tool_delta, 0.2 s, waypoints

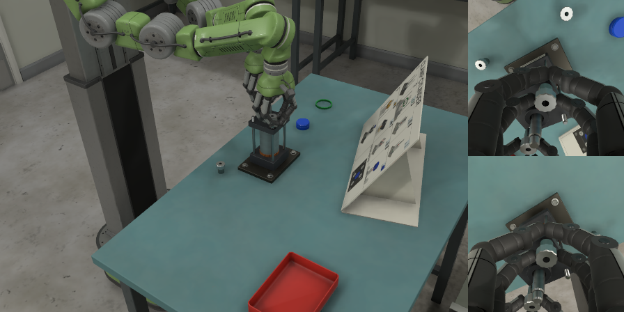R 72 745 1121, 0 100 1, -91 0 -41, 0, tips 18 -7 142, 18 4 141, -18 18 146, -18 -18 146. L 43 744 1243, 1 100 0, 91 0 41, 0, tips 19 8 142, 18 -3 141, -18 -18 146, -18 18 146. Base. Camera 935, -3 61 79, 100 5 0

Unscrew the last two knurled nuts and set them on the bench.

R498492500500501445500t500509495i500488493m500473487r500527487 L497492500500500445501t500492496i500511494m500527487r500473488 B500500500
